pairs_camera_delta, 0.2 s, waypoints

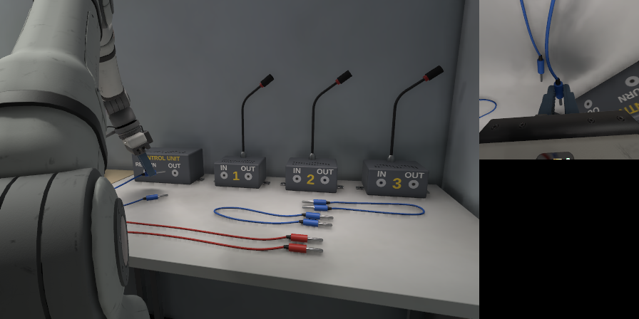R -267 34 859, 33 87 37, -52 -16 84, 14. Camera 288, -3 -98 -22

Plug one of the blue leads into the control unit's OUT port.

position x=+7 y=-1 z=-2 rotation rx=-0.5 ry=-15.1 rz=-3.4 grip=-13
